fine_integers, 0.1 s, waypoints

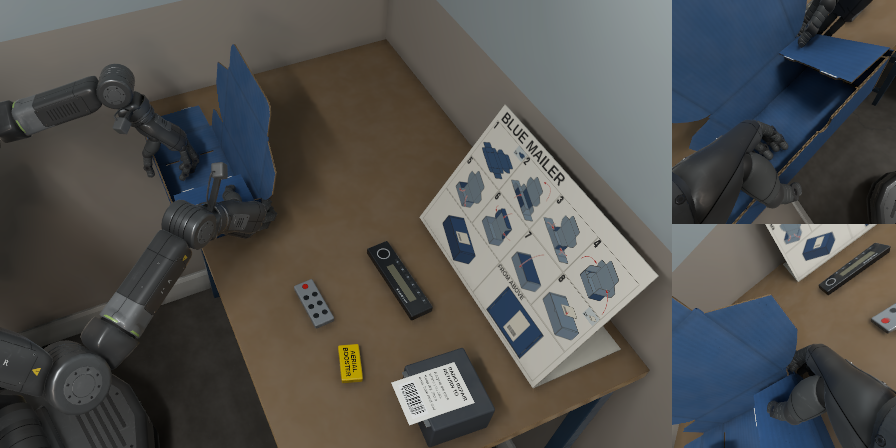R 619 -117 944, 39 80 -45, 70 -58 -43, 56, tips 17 20 126, 20 87 127, 4 94 125, -13 96 122, -28 96 106. L 539 87 884, -27 -4 -96, -85 49 21, 54, tips 15 -13 124, 21 -79 125, 5 -85 123, -12 -78 121, -28 -79 109. Base. Camera 243 -923 1941, 38 50 -78, 80 -60 0
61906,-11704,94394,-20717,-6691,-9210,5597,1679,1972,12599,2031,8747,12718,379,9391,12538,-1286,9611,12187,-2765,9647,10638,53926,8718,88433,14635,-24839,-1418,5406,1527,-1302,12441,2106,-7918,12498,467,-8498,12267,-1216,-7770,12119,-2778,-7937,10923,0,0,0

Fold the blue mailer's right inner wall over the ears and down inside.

61407,-11482,94479,-20844,-6524,-9381,1005,1779,5072,11499,2031,6047,12218,379,7191,12338,-1286,9111,12187,-2765,9247,10838,53131,9105,86938,14502,-24512,-1867,5295,1519,-1371,12476,2102,-7939,12499,423,-8333,12510,-1237,-7737,12201,-2771,-7921,10925,58,-36,1
